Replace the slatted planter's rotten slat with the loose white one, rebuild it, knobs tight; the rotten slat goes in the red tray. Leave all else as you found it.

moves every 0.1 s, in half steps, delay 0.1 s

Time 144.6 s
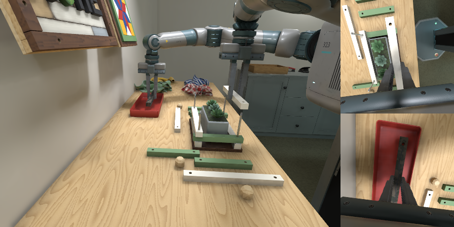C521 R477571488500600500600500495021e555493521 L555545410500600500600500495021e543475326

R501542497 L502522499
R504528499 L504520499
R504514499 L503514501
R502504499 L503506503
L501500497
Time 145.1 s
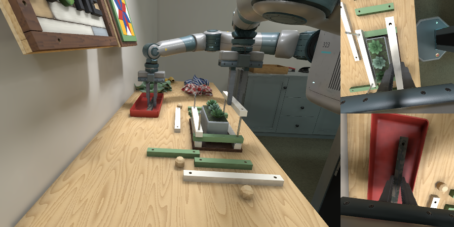C521 R477580488500600500600500496021e555498521 L555551410500600500600500495021e542479327

R502498499 L502498493
L498498494
L496498499500498500500
L502500499500500500500
L510500499501502502500
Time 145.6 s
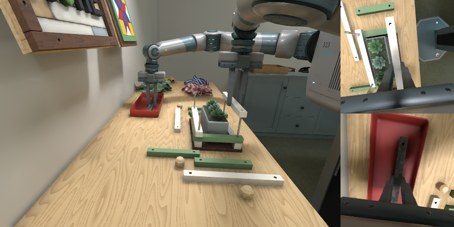C521 R477580488500600500600500495021e555498521 L555551410501600500600499495021e542479326

L508502500
L502504499
L500504500500500500500
hold
hold
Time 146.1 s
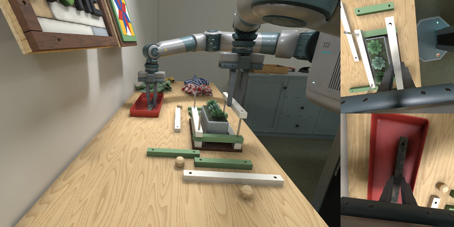C521 R477580488500600500600500495021e555498521 L555552410500600500600500495021e542480326

hold
L502516499
L502534499
L504548499e494530502
L503550497e495532504
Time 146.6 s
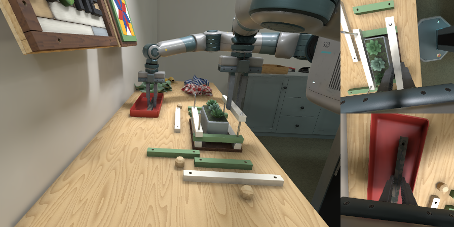C521 R477580488500600500600500495021e555498521 L555556410500600500600500495021e542481327

L502550499e494532502
L502550499
L502546499
L501538497
L504524499
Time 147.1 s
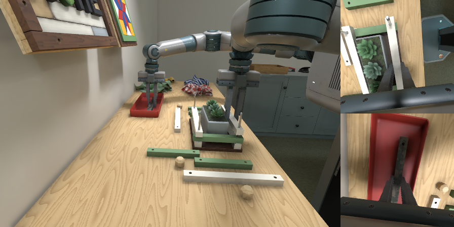C521 R477580488500600500600500496021e555498521 L555567410500600500600500495021e540488327

L502510499
hold
hold
hold
hold
R502498499500500500519 L501498497500500500510
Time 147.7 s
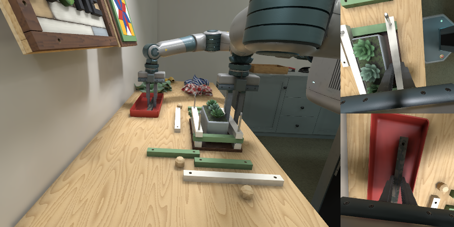C521 R477580488500600500600500495021e555498521 L555569410500600500600500495021e540490327

L501498497500500500507
hold
hold
R501488497 L502486499
R503470497 L504462499
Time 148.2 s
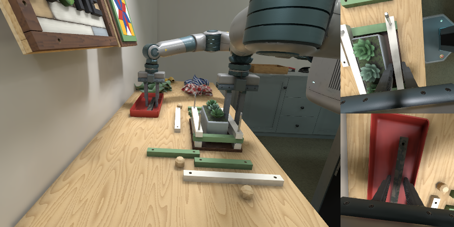C521 R477580488500600500600500495040e555498521 L555569410500600500600500495028e540490327

R503450497 L504438499
R504436499 L502420499
R510440499500484500500 L501414497
R520454496500458500500 L501410497
R538470494500436500500e513482521 L484422490499482498500
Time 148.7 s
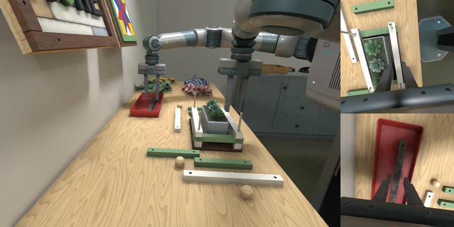C521 R477570488500600500600500501040e556493521 L555555410500600500600500495028e541483327

R560480490500428500500 L454442474499448498500e517460467
R576486487500430500500 L420464458500428500500
R587490484500438500500 L397480444500430500500
R589492483499448498500 L385488439500442500500
R590494485499454498500 L382494436500452500500
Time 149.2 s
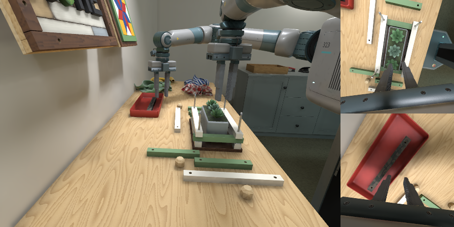C521 R491566486499600500588501548040e562489531 L541545403500600500595499533028e545475319

R590496485501458497500 L379498435499456503500
R590498487501460497500 L379502435499456503500e508512470
R590500485499460498500 L380508437499450503500e505508482
R590502485499456498500 L382516436499442503500
R590504485499450498500 L385532441499434503500
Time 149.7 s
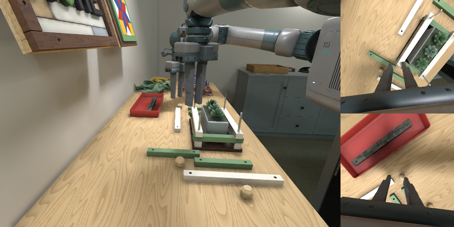C521 R510566483499600500568500573040e570488541 L514545389501600500577499564028e547477311

R588506485499444498500e530500530 L390550444499426503500
R582510487499436498500 L405574450501422502500
R572516488499430498500 L422596459501418502500
R553520490500432500500 L447604472499422503500
R534518494500442500500 L468600485499434503500
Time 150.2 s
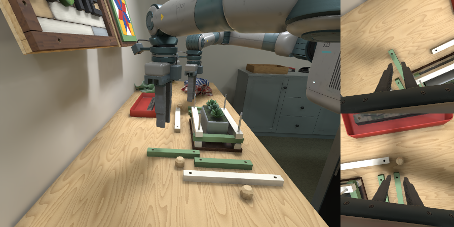C521 R527569480500600500528500596040e577489548 L493559378501600500530499595028e546485310

R518514497500458500500 L486574494499454503500e493536511
L497542497
hold
hold
L502498499
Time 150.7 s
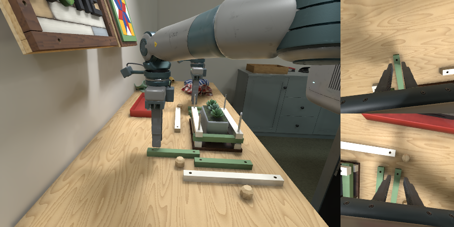C521 R530571480500600500505500600040e578491549 L490572377500600500505500600028e545492312

hold
R501502497 L502502499500500500512
R501522497 L502522499
R502544499 L502544499
R502552499e489520491 L502552499
R502544499e492518494 L502544499
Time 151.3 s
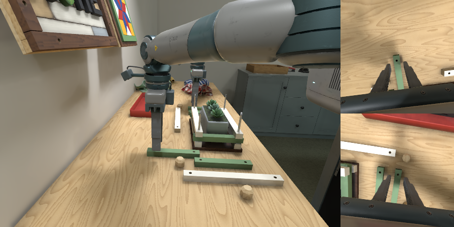C521 R530575480500600500505500600040e578493549 L490575377500600500505500600040e544494312

R501526497500498500500 L502526499
hold
L502502499
R502498499
hold
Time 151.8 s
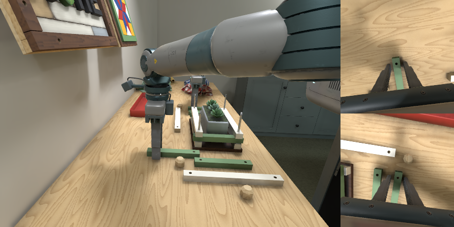C521 R530581480500600500504500600040e577495549 L490581377500600500505500600040e544497312

hold
R502498499500500500472 L502498499500500500472
hold
hold
hold
R502486499 L501480497
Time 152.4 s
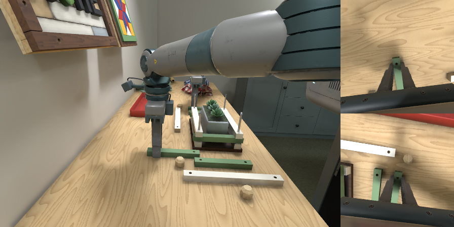C521 R530581480500600500504500600021e577495549 L490581377500600500505500600021e544497312

R502466499 L501450497
R501442497 L504418499
R502428499 L506400500e506448498
R503414497 L511394501e506442500
R503398495 L515394502e508442500
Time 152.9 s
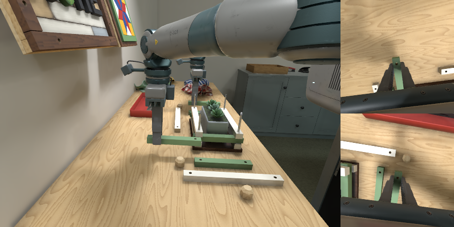C521 R530572480500600500504500600021e578492549 L491568377500600500505500600021e545492311

R502388485 L525396507e508448500
R500384473 L535398510e510448499
R500392454 L550408514e511450496
R498404434 L567424519e514456491
R496426411 L583446525e513468488
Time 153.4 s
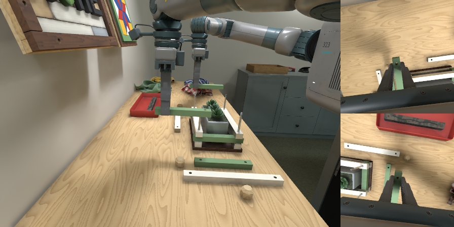C521 R530549475500600500504500600021e578481547 L497546379500600500505500600021e547479310

R497454394 L594466527e511476488
R496478384500502500500 L599484530e509484489
R496494380 L602498531e506488494
R495504389 L595508529
R496514407 L579516524
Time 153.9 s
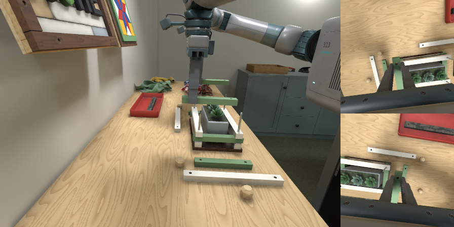C521 R529541452500600500505500600021e566473530 L517541386499600499505501600021e550473307

R499516435e464504446 L555516516
R500512466e483500472 L530510509
R502504487e492502488
Re497504497
hold
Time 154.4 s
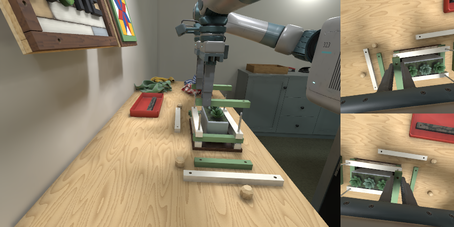C521 R528544441500600500505500600021e559472520 L526544388500600500505500600021e550473307

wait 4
R501500502
hold
hold
hold
R502508499 L502510499
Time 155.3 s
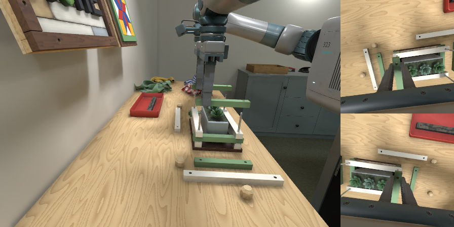C521 R528544441500600500505500600021e559473520 L526544389500600500505500600021e550472307

R502520499 L503522501
R502526499 L503528501
R502526499 L501526502
R502522499 L502524499
R504520501 L502520499
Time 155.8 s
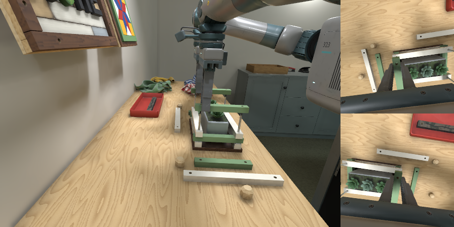C521 R528548441500600500505500600021e558475520 L526549389500600500505500600021e549475307

R506512500 L506512498
R506506500 L506506500
R500500500 L502500499
R494500502 L494500502
R495500504500498500500 L495500504501498502500
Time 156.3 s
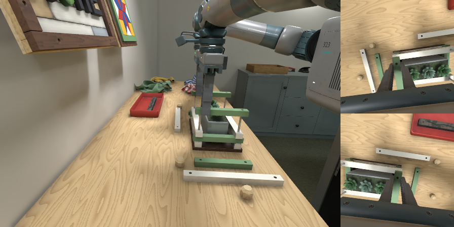C521 R528551441500600500505500600021e558477521 L526551389500600500505500600021e549477307

R502500506500496500500 L502500506501496502500
R502500499501500502500 L502500499501500502500
R502500493501504502500 L502500493500504500500
R503502495501502502500 L503502495
R504504499 L502504499500500500500
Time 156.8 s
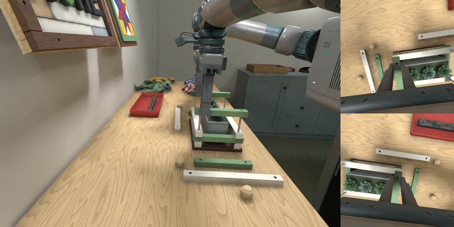C521 R528551441500600500505500600021e558477520 L526551389500600500505500600021e549477307

R503504501500498500500 L503504501
hold
hold
hold
R502516499 L503516501
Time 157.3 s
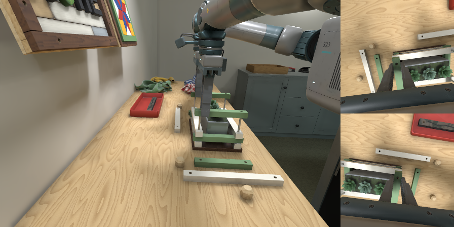C521 R528552441500600500504500600021e558477520 L526552389500600500505500600021e549478307

R502534499e495516497 L503534501
R502548499 L502548499e493526504
R502550499 L502550499e494524502
R502544499 L502546499
R503538501 L502538499
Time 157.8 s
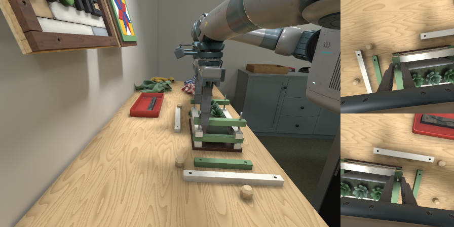C521 R528560441500600500504500600021e557480520 L526560389500600500505500600021e548481307

R502524499 L502524499
hold
R502502499
hold
hold
R503498501500500500511 L502498499500500500511
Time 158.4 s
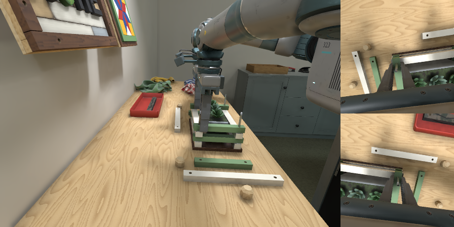C521 R528564441500600500504500600021e556484520 L526565389500600500505500600021e547484308

hold
hold
R502498499
R502494499 L502494499
R502468499 L502468499
R502436499 L502436499
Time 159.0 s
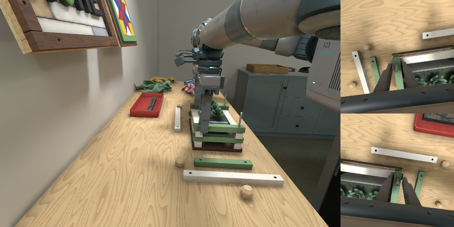C521 R528564441500600500504500600032e556484520 L526565389500600500505500600032e547484308

R502410499 L503410501
R501402502500506500500 L506402494
R486420517500536500500e514456504 L527418465
R468444537500568500500e517468514 L550444430
R448470556500584500500e519480521 L570470401
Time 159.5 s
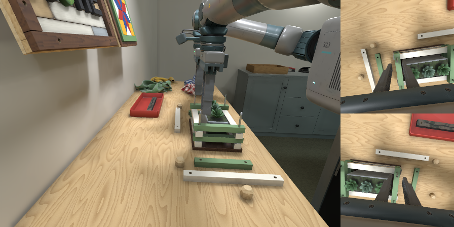C521 R527548442500600500510500599032e558475521 L527548387500600500505500600032e550475305

R439488567500586500500 L579486390
R440510569500592500500 L580500385e574506387
R446530563500600500500 L578512388
R457556551500606500500 L574538395
R468578537501606502500 L567562406
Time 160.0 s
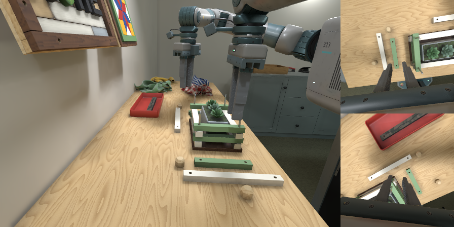C521 R515547455501600500570500571032e562473526 L542545365499600500505500600032e565475282

R477594526503600501500e489538499 L554592425
R484600517501588502500e489540497 L542608445
R491590511501570502500 L525608467
R498572507500550500500 L514590485500500500500
R501542504500530500500 L507556496
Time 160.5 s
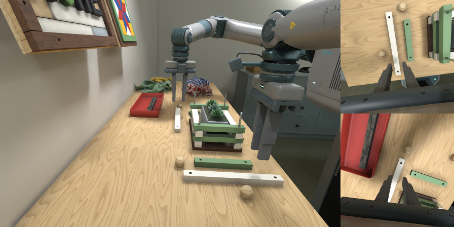C521 R510566461500600500600500508032e561481527 L553564349500600500505500600032e576487268

R503518501
hold
L502500499
hold
hold
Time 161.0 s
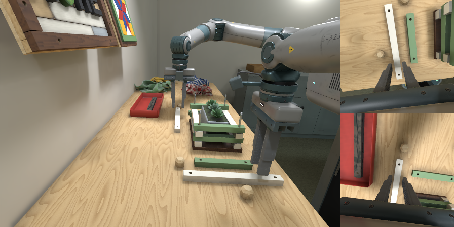C521 R510571461500600500600500495032e560484527 L554571348500600500505500600032e576492267

hold
R502522499500500500508 L503522501500500500508
R502544499 L503544501e492520507
R502554499 L503554501e490524507
R503546501 L500544500
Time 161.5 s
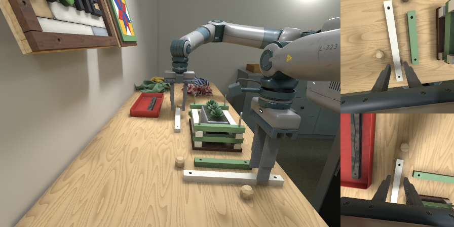C521 R509576461501600500600499495040e559486526 L554576348500600500505500600040e576493267

R502526499 L502526499
R503512501499500503500
hold
R503498501 L501498502
hold
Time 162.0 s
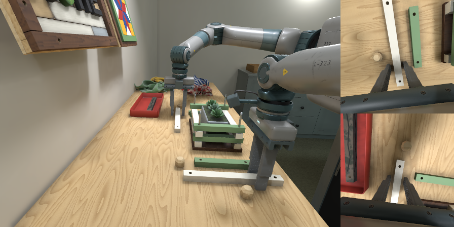C521 R509581461500600500600500495040e559489526 L554581348500600500505500600040e575496268

hold
hold
R502498499500500500472 L503498501500500500472
hold
hold
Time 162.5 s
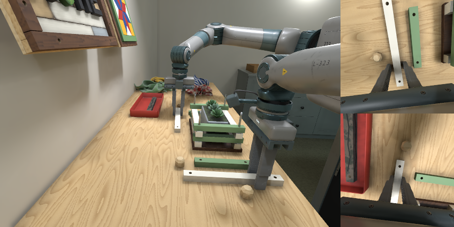C521 R509581461500600500600500495021e559489526 L554581348500600500505500600023e575496268

hold
R503492501 L502492499
R503466501 L502466499
R503434501 L502434499500506500500
R504410499 L503400501500532500500
R504400499 L503376501498562501500
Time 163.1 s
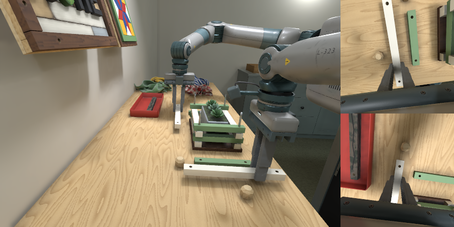C521 R509574461500600500600500495021e559487527 L554574348500600500507500600021e575494267

R506396494e508446493 L503364503498584501500e509430501
R507396487e507444487 L503362510500596500500e507430508
R512398477e503444482 L502372535500608500500e486434529
R518404469 L503390564500618500500e458440555
R526414454 L503424597498616501500e428450585
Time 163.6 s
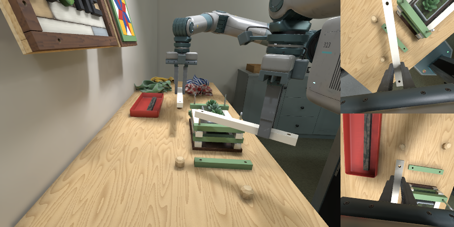C521 R511553458500600500600500495021e562475526 L554546351500600500567500574021e577480268

R532430440 L502458621500610500500
R538454426 L502482635500602500500
R543474416 L505494639502594499500
R546490411 L506500641502566499500
R547500410 L505506637503534501500e431490630
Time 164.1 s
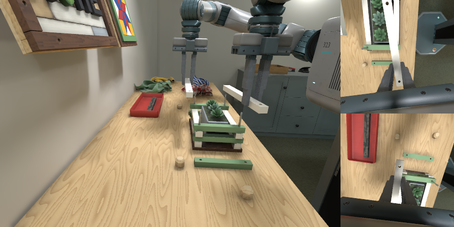C521 R518541443500600500600500495021e560466518 L554539378501600499600499504021e559472291

R541510424 L504520616
R532516442 L504530587
R519514467 L503528551
hold
hold
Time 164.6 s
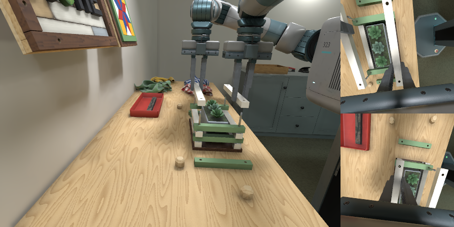C521 R525544430500600500600500495021e556465509 L554544398500600500600500495021e548472314

hold
hold
hold
R502510499 L502510499
R502520499 L502522499
R504526499 L504528501
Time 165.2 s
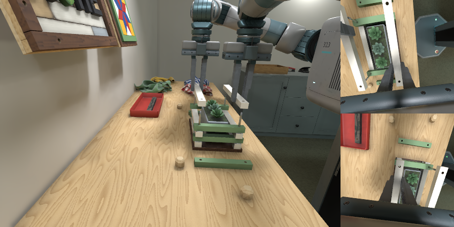C521 R525544430500600500600500495021e556466509 L554544399500600500600500495021e547472314

R502524499e494510495 L503526501
R502522499 L503522501
R502520499 L503518501
R503514495 L503512503
L501506504
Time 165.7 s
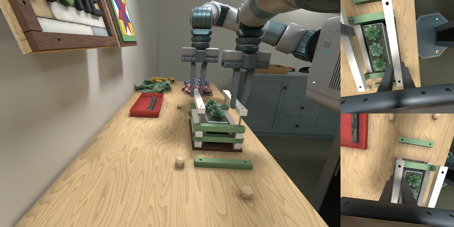C521 R525550430500600500600500495021e555468508 L554550399500600500600500495021e546476315

R503500501 L501502497
R502498506 L500500494
R506500505500498500500 L498500494500498500500
R506500500 L496500499
R501500497500500500500 L503500501500500500500
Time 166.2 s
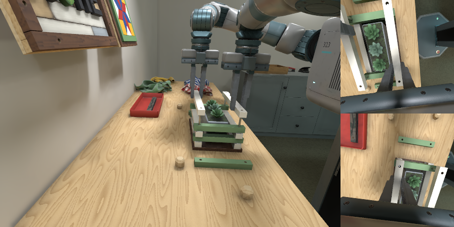C521 R525551430500600500600500495021e554468509 L554551398500600500600500496021e546477314

R496500499500502500500 L509500501501502502500
R497502499 L507502502501502502500
R502506499500500500500 L502504499500500500500
hold
hold
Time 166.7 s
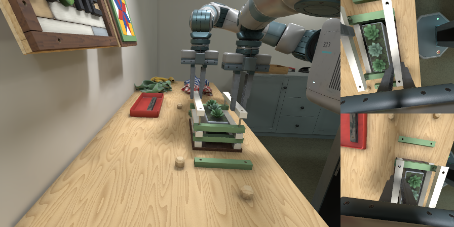C521 R525551430500600500600500495021e554469508 L554552399500600500600500495021e546477315

hold
hold
R502516499 L503516501
R502534499 L503534501
R502544499 L502544499
R502540499 L500540500
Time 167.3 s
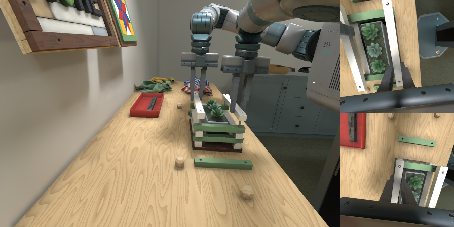C521 R525554430500600500600500495021e554471508 L554555399500600500600500495021e545479315

R503526501 L502524499
hold
hold
hold
R502498499
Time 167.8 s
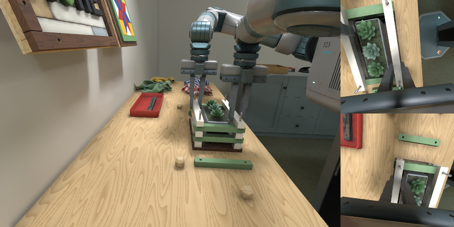C521 R525560430500600500600500495021e553474508 L554560399500600500600500495021e544483315

hold
R502498499500500500511 L500498500500500500511
hold
hold
hold
hold
